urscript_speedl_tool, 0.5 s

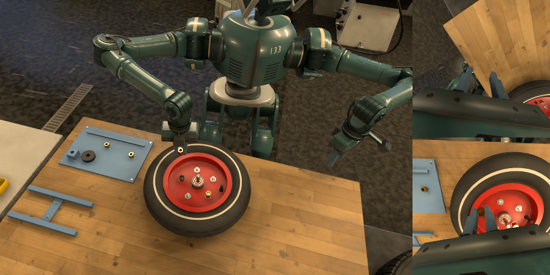R -50 750 579, 0 100 1, 100 0 -1, 16. L 440 699 529, -1 100 0, -83 -1 -56, 39. Base. Camera 894, 4 76 65, 100 -5 0

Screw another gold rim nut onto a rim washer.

speedl(in_tool([-0.041, 0.098, 0.080, 0.01, 0.00, -1.32]), a=5) # right
rq_move(255) # right
speedl(in_tool([0.000, 0.000, 0.000, 0.00, 0.00, 0.00]), a=5) # left
rq_move(164) # left
set_base([0.000, 0.000, 0.000])
